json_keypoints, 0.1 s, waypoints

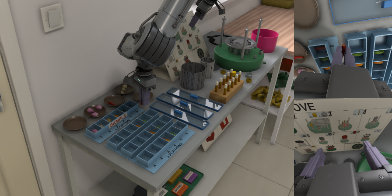R 349 -277 255, 48 -7 -87, 8 -99 12, 94. L 277 255 68, 0 0 -100, -94 34 0, 9. Base. Camera -356 1075 739, 51 -67 -53, -80 -60 0
{"right": {"points": [291.7, -269.0, 360.3, 344.9, -221.1, 248.4, 353.8, -333.8, 262.4]}, "left": {"points": [277.5, 254.7, 187.7, 263.5, 259.7, 67.7, 291.1, 249.9, 67.7]}, "base": [0.0, 0.0, 0.000]}

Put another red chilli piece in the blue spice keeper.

{"right": {"points": [292.3, -268.2, 361.6, 345.0, -221.0, 249.1, 354.2, -333.6, 263.9]}, "left": {"points": [216.8, 257.3, 187.6, 208.6, 269.9, 67.7, 224.9, 245.7, 67.6]}, "base": [-0.1, -0.1, 0.000]}
